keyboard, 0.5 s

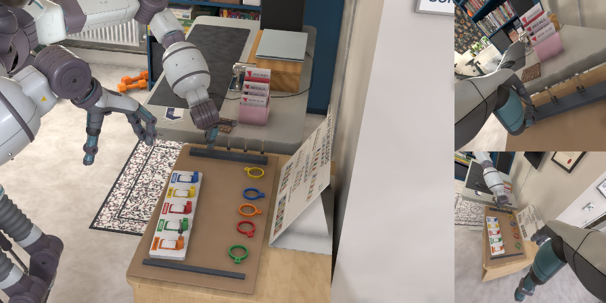R -216 706 1081, 0 100 0, 75 0 67, 119, tips 21 -14 152, 30 130 154, 6 130 155. L -20 1170 1823, 0 99 12, -1 12 -99, 0, tips 24 -46 132, 28 -67 135, 9 -54 84. Camera 1230, 2 55 84, 100 -3 0

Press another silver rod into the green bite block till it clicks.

L> a6 r71 s35 middle 0 -1 -3
